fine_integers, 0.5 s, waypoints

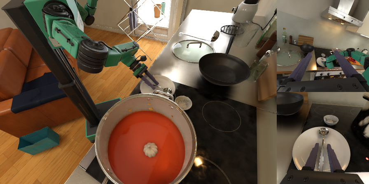R 442 -357 28, 53 -60 -60, -75 -66 0, 29. L 333 68 427, 47 -87 -13, -80 -48 37, 80. Camera 248 -823 575, 13 63 -77, 96 -28 -7
44184,-35710,2811,22934,-10453,11497,2877,33311,6785,42685,17545,-6384,12262,8000

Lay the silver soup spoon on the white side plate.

43854,-35353,5254,22950,-10462,11476,3377,33297,6794,42688,17538,-6388,12272,8000
